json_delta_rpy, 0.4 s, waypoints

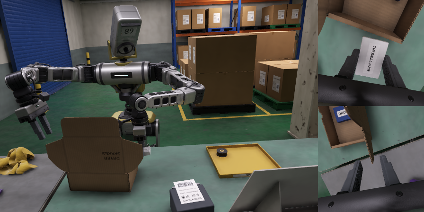R 581 -181 254, -2 26 -97, 100 -1 -3, 35. L 478 156 129, 0 -2 -100, -99 -12 1, 44. Base. Camera 1313 336 587, -95 -11 -30, -10 99 -5

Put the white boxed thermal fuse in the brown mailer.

{"right": {"position": {"x": 0.0, "y": 0.0, "z": 0.5}}, "left": {"position": {"x": 2.7, "y": -148.7, "z": 0.2}, "rotation": {"roll": 0.6, "pitch": 0.0, "yaw": -4.8}, "grip": 0.38}, "base": {"forward": 0.1, "left": 0.0, "turn_left": 0.0}}
